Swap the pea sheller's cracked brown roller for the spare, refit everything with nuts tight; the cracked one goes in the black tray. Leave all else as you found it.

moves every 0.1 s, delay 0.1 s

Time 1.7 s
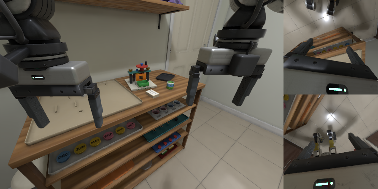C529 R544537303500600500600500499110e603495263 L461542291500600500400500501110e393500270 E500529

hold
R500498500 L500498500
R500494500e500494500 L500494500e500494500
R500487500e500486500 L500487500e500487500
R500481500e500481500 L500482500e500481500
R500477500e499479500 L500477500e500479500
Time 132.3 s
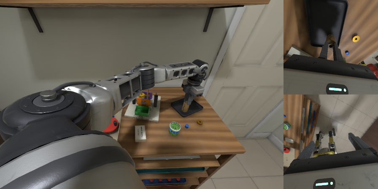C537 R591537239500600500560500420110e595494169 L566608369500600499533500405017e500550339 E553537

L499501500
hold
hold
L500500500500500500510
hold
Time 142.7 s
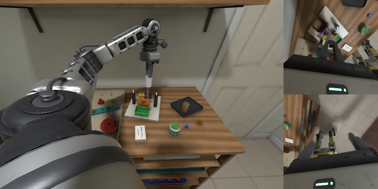C537 R591537239500600500560500420110e595494169 L508568378500600499534499406017e449539345 E553537

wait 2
L499502501
L498504501
L499505501
L500505500
L500506500
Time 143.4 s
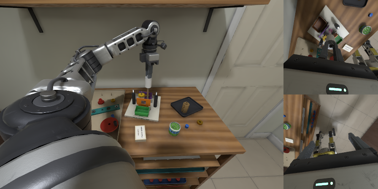C537 R591537239500600500560500420110e595494169 L508570378501600500534499406017e449539345 E553537

L499506500
L500505500
L500505500
L500505500
L500504500
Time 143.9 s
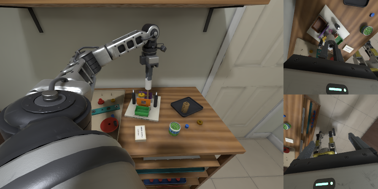C537 R591537239500600500560500420110e595494169 L508573378501600500534499406017e448540345 E553537

hold
hold
hold
L500507500
L500515500
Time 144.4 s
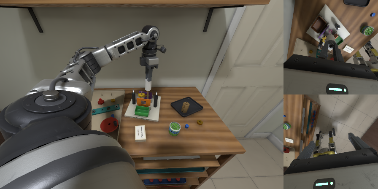C537 R591537239500600500560500420110e595494169 L508574378501600500534499406017e447540345 E553537

L500522500
L500525500
L500526500
L500527500501501500500
L500527500
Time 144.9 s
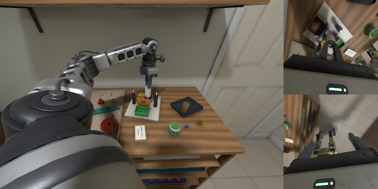C537 R591537239500600500560500420110e595494169 L508587379500600500533500406017e446542344 E553537

L500526499500500500500
L500526499
L500525500
L500519500
L500511500
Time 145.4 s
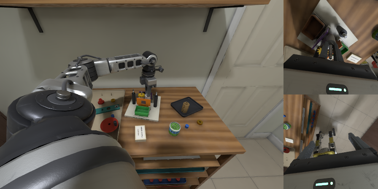C537 R591537239500600500560500420110e595494169 L508602378500600500533500406017e445545343 E553537

L500505500
hold
hold
L500500500500500500510
hold
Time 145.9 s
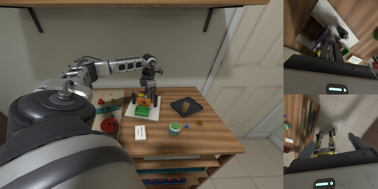C537 R591537240500600500560500420110e595494169 L508603379500600500533500406017e445546343 E553537

hold
hold
L500498500
L500493500
L500485500
L500479500
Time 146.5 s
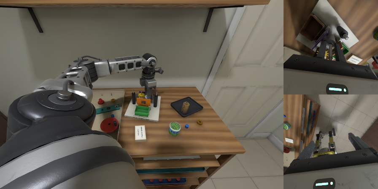C537 R591537240500600500560500420110e595494169 L508602378500600500533500406027e445546343 E553537

L500475500
L500474500
L500474500
L500474500
L494477500
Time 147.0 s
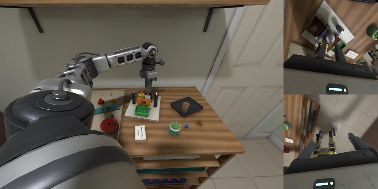C537 R591537239500600500560500420110e595494169 L508591379500600500533500406027e445543344 E553537

L483481502
L468489504
L455498505
L448505506500500500505
L447509506
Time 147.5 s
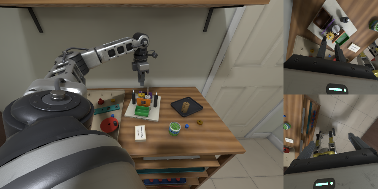C537 R591537240500600500560500420110e595494169 L495581380500600500533500406027e435538340 E553537

L448512506
L448514506
L448516506e476486480
L449517506
L450519506
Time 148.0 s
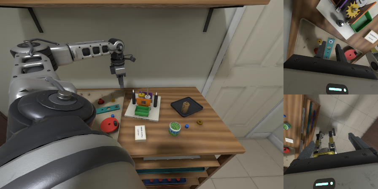C537 R591537239500600500560500420110e595494169 L466588383500600500533500406032e419529329 E553537

L450521505
L451522505
L452524506
L458527505
L468529504
